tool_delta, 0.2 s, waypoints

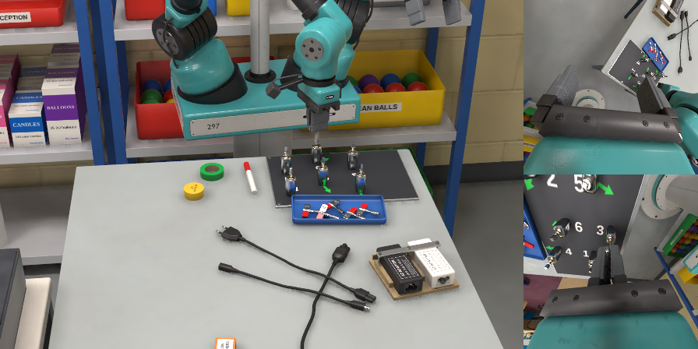R 117 909 1648, 1 100 0, -43 0 90, 6. L 367 709 1750, 15 81 -57, -83 -21 -51, 94. Camera 1006, 0 53 85, 100 0 0

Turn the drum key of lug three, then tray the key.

R500500490500500500494 L500500500
